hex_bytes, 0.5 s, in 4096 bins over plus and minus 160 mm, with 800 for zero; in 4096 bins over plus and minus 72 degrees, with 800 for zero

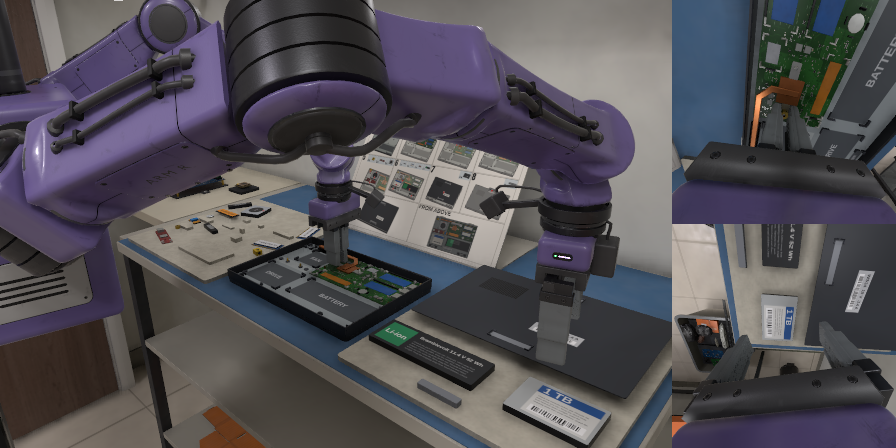R 241 328 516, 0 100 0, 52 0 86, 94. L -16 413 931, 0 100 0, -69 0 -73, 11. Base. Camera 445, -2 35 94, 100 4 0

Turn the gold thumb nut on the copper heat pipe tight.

8028048008008008000007FF7F28018097FBE96FFF800800800
